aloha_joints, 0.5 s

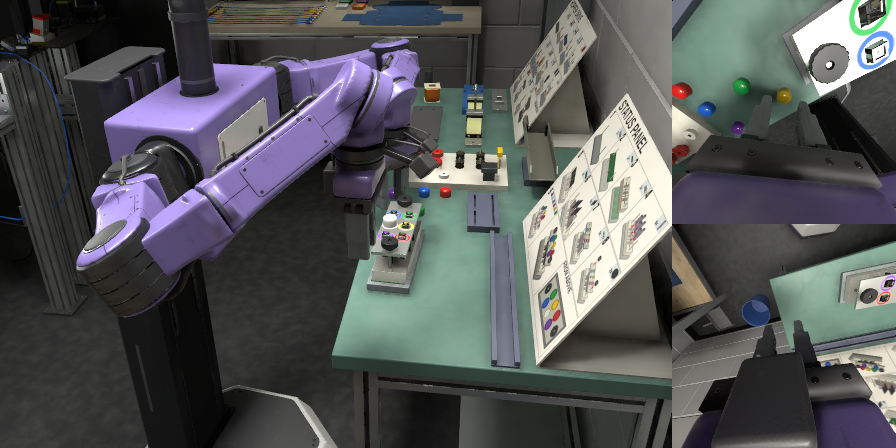R joints 105 63 104 113 -14 -146 -71, 421 -259 182, 0 0 -100, -6 100 0, 28. L joints 94 47 96 128 -42 -118 -96, 367 115 56, 0 0 -100, -60 -80 0, 36. Torso joints 656. Camera 662 -1039 672, -29 82 -49, 95 31 -4
[1.636, 0.823, 1.681, 2.233, -0.742, -2.059, -1.676, 0.38, 1.831, 1.105, 1.811, 1.976, -0.240, -2.541, -1.242, 0.30, 0.656]

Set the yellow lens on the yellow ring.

[1.574, 0.830, 1.662, 2.249, -0.836, -2.020, -1.695, 0.38, 1.834, 1.105, 1.808, 1.976, -0.238, -2.544, -1.239, 0.30, 0.656]
